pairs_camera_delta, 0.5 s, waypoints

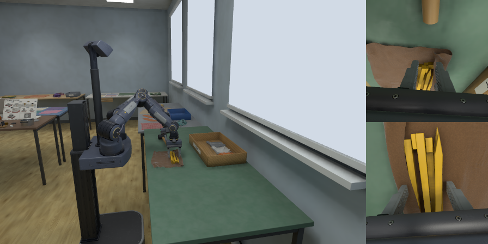R -66 251 1659, 0 97 25, -99 4 -14, 67. L -114 164 1817, 18 97 -17, 97 -15 17, 29. Base. Camera 688, 0 -97 -25

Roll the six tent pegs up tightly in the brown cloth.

R: position x=+0 y=+9 z=+3 rotation rx=-0.1 ry=+0.0 rz=+0.1 | L: position x=+0 y=+0 z=+0 rotation rx=+0.2 ry=+0.1 rz=+0.1 | base forward=+0 left=+0 turn_left=+0.0
